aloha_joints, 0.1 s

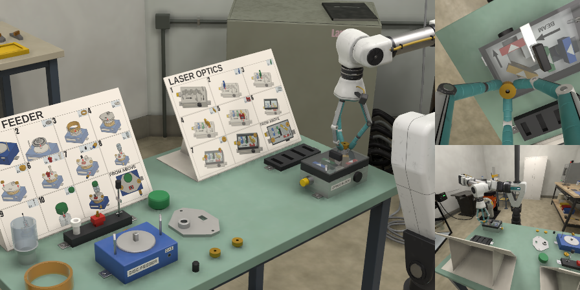R joints 121 55 -109 133 102 -82 36, 466 -191 87, 0 0 -100, 79 62 0, 20, tips 0 -16 199, 14 8 199, -14 8 199. Torso joints 287. Base. Camera -775 1225 946, 72 -56 -42, -61 -79 1
[2.112, 0.955, -1.910, 2.314, 1.780, -1.433, 0.634, 0.11, 0.000, -0.016, 0.199, 0.014, 0.008, 0.199, -0.014, 0.008, 0.199, 0.287, 0.000, 0.000, 0.000]

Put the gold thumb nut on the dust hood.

[2.140, 0.947, -1.942, 2.309, 1.791, -1.415, 1.264, 0.03, 0.000, -0.002, 0.195, -0.005, -0.001, 0.191, 0.004, -0.002, 0.191, 0.287, 0.000, 0.000, 0.000]
